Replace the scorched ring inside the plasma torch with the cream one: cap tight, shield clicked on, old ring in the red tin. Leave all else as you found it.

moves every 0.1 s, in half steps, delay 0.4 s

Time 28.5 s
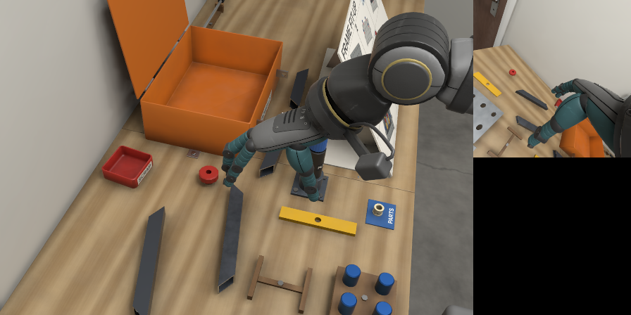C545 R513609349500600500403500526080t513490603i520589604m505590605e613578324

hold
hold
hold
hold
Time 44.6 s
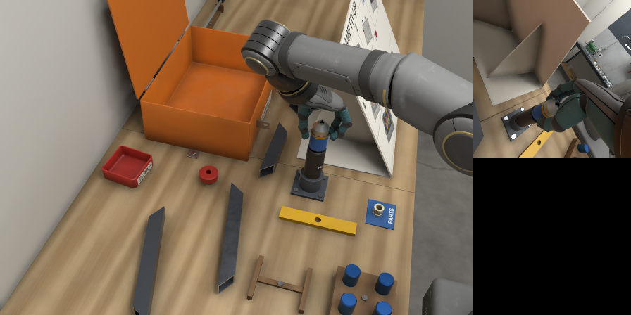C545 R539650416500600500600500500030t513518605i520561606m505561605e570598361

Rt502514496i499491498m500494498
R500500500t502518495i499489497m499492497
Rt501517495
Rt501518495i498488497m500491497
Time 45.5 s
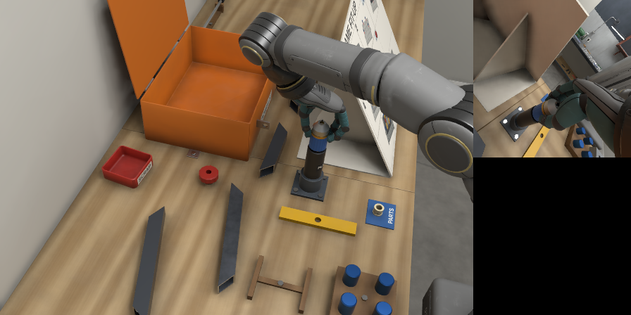C545 R540650416500600500600500492024t513521605i521558606m505558605e570598362

R500498500500396500500
R500498500500384500500
R500498500500380500500
R500498500500380500500
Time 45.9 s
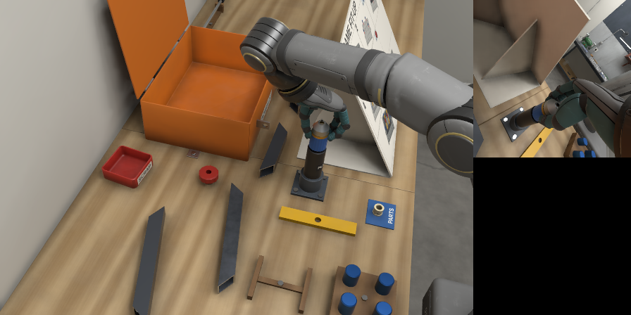C545 R540650416500600500598500519024t513521605i520557606m506558605e573594358

R500498502500380500500
R500500502500380500500
R500500502500380500500
R500500502500386502500
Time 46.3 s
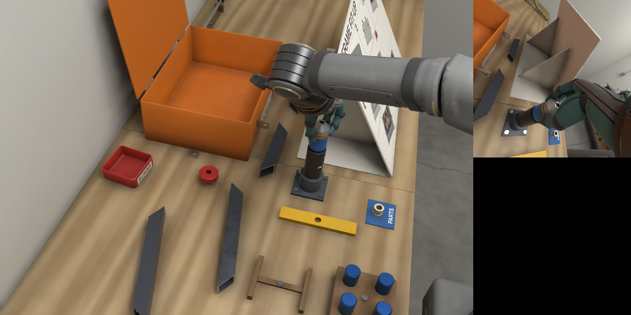C545 R540650416500600500559500581024t513521605i520557606m506558605e587583348

R500500500498394502500
R498500502500404500500
R498500502500412500500
R500500502500416500500
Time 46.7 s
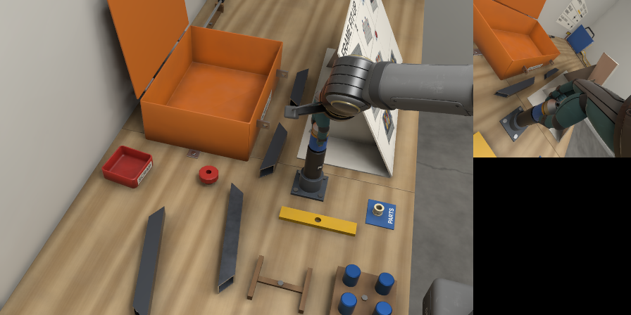C545 R540650416501600500487500599024t513521605i520557606m506558605e602579341

R500500502500414500500
R498500502500410500500
R498498502500410502500
R496498502500416502500
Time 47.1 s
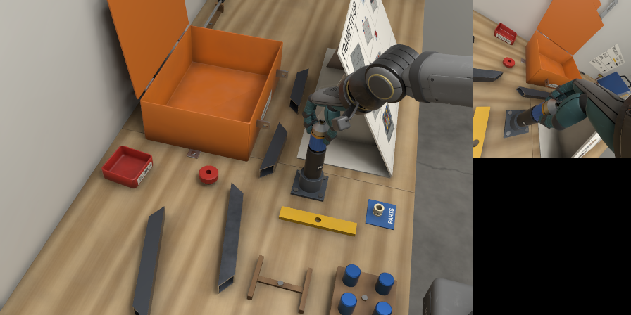C545 R540650416501600500434501575024t513521605i521558606m506558605e606578340

R496498502500432502500t501512497i499493498m500495498
Rt500503500i500498500m500499500
R498500502498492500500t499500500i500501500m500501500
R498500500500524500500t499499500i500502500m500502500
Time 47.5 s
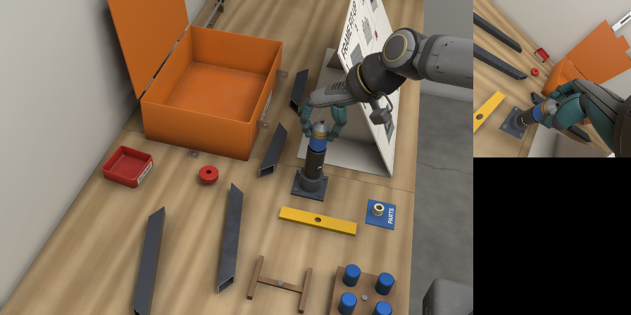C545 R540650416500600501405500530024t513521605i521558606m506558605e601579345

R500500500500550500500t499499500i500502500m500503500
R500500500500570500500t500498500i500503500m500503500
R500500500500582498500t500495499i500507499m500506500
R498500500500586500500i499505499m500504500
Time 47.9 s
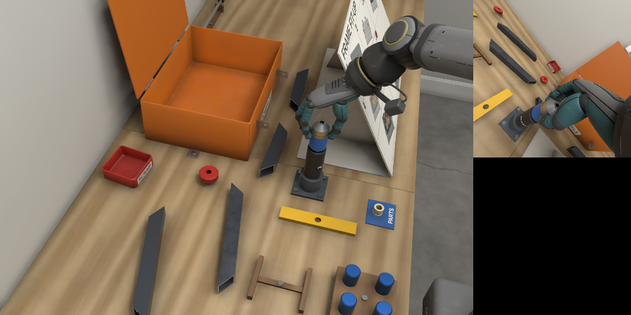C545 R540650416500600500402500519028t514519605i521559606m506559605e600580347

R498498500500586500500
R498498500500586502500t500499500
R498498500500590500500
R498500502502598500500i500499500
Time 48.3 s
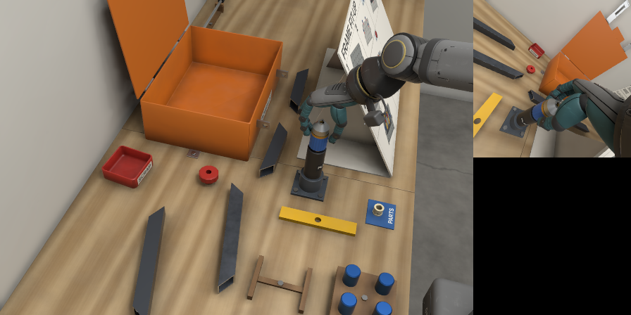C545 R540650416501600500422501563036t513515605i521564605m506564605e605578341

R498498504502606500500
R498498504504614500500
R498498502502620500500
R500500500502624500500
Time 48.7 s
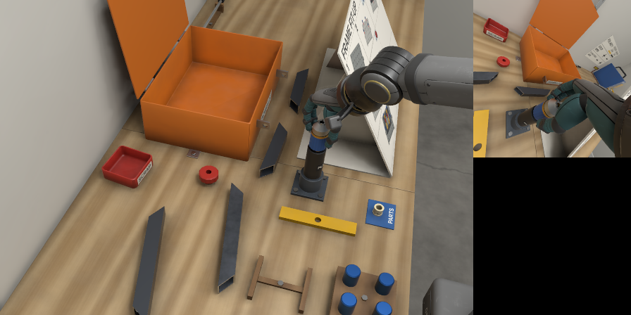C545 R540650415501600499468501595038t513514604i520565605m506564605e604578340

R498500500502624500500
R500500500500622498500
R500500500500622498500
R500500500500622500500e424560561
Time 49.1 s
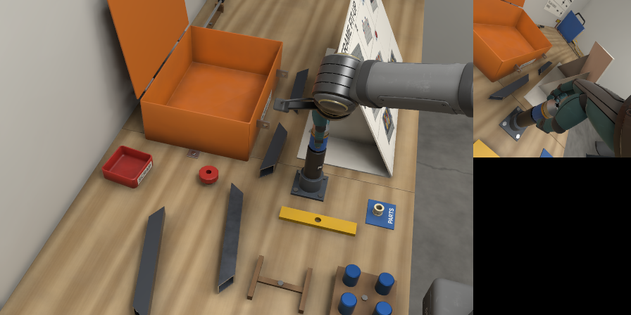C545 R540649416500600500541500591038t513514604i520564605m506564605e592581346

R500500500500614500500t500505500i500496500m500495500
R500500500500596500500
R500500500500568500500i500496500m500495500
Rt499504500i500496500m500495500
